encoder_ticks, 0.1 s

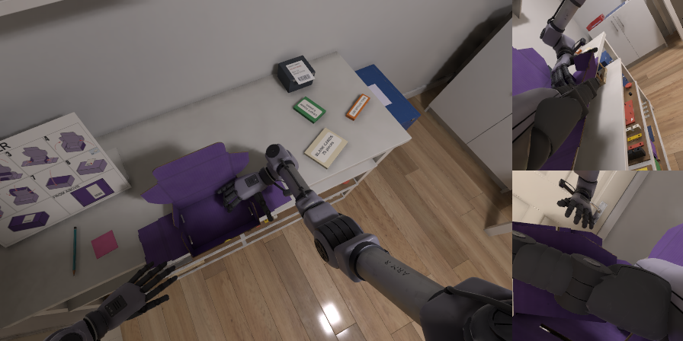R joints 26 1 51 66 -87 -98, 472 -79 819, -8 46 -88, 3 89 46, 62, tips 122 7 46, 24 84 127, 5 84 124, -14 81 121, -41 108 100. L joints -20 32 111 76 -66 -72, 314 260 858, 7 -21 -97, -32 92 -23, 29, tips 56 -104 74, 30 -143 97, 5 -153 102, -20 -145 98, -44 -121 86. Torso joints 651. Base. Camera 215 -26 1662, 38 -18 -91, -42 -91 0
2341,2061,2628,2795,1054,930,62,122,7,46,24,84,127,5,84,124,-14,81,121,-41,108,100,1820,2407,3306,2916,1296,1234,29,56,-104,74,30,-143,97,5,-153,102,-20,-145,98,-44,-121,86,651,0,0,2048

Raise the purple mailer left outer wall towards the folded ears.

2355,2058,2586,2788,1053,930,60,122,7,46,24,84,127,5,82,124,-14,80,122,-41,109,98,1768,2395,3310,2893,1399,1266,29,56,-104,74,30,-143,97,5,-153,102,-20,-145,97,-44,-122,85,650,0,0,2048
